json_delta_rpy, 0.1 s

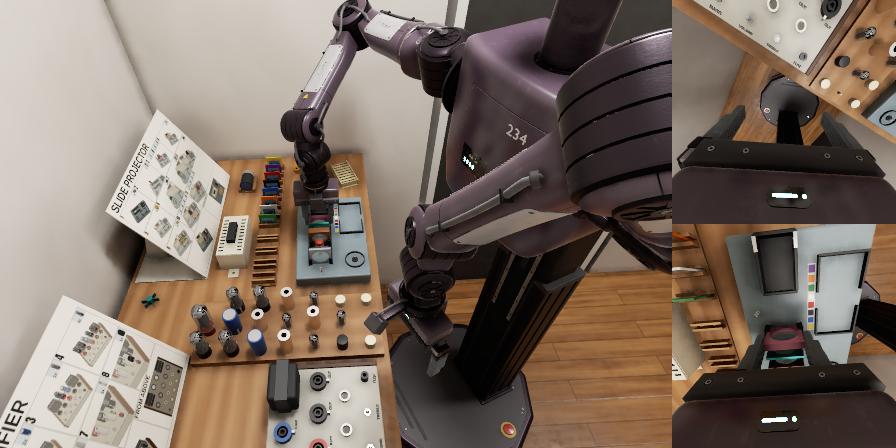R 313 -354 90, 0 0 -100, -93 36 0, 53. L 305 97 197, 0 0 -100, 8 -100 0, 110. Base. Camera 540 369 864, -24 -64 -73, -92 40 -4

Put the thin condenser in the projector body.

{"right": {"position": {"x": 0.4, "y": 0.0, "z": -1.3}, "grip": 0.38}}
